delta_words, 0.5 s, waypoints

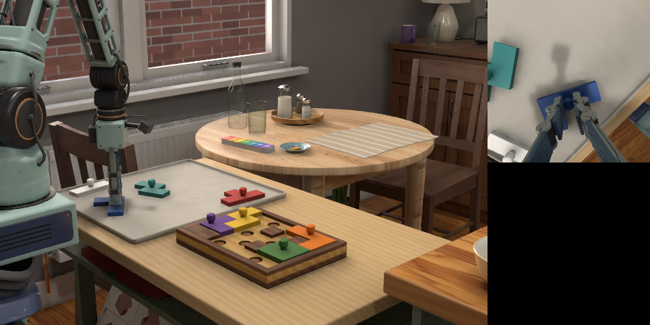R -302 540 1561, -1 100 0, 8 0 -100, 17. Base. Camera 578, 0 29 96, 100 1 0

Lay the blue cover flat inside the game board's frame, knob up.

R right 19 up 20 near 16 ccw 9 close 5 B500500500
